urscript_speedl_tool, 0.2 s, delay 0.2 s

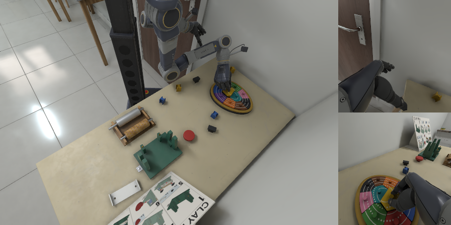R 360 664 543, 49 84 -23, -43 0 -90, 5, tips 15 28 125, 16 53 126, 6 43 71, -10 41 63, -21 39 56. L 224 574 840, 70 69 -19, -26 0 -97, 96, tips 15 12 123, 21 -106 124, 4 -106 125, -13 -107 122, -28 -104 102. Base. Camera 1522, 5 87 50, 100 -5 0

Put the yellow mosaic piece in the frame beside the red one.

speedl(in_tool([0.001, -0.001, 0.005, 0.00, 0.00, 0.00]), a=5) # right
rq_move(255) # right
set_thumb([0.000, 0.000, 0.000]) # right
set_index([0.000, 0.000, 0.000]) # right
set_middle([0.000, 0.000, 0.000]) # right
set_ring([0.000, 0.000, 0.000]) # right
set_little([0.000, 0.000, 0.000]) # right
speedl(in_tool([0.000, 0.000, 0.000, 0.00, 0.00, 0.00]), a=5) # left
rq_move(0) # left
set_thumb([0.000, 0.000, 0.000]) # left
set_index([0.000, 0.000, 0.000]) # left
set_middle([0.000, 0.000, 0.000]) # left
set_ring([0.000, 0.000, 0.000]) # left
set_little([0.000, 0.000, 0.000]) # left
set_base([0.000, 0.000, 0.00])
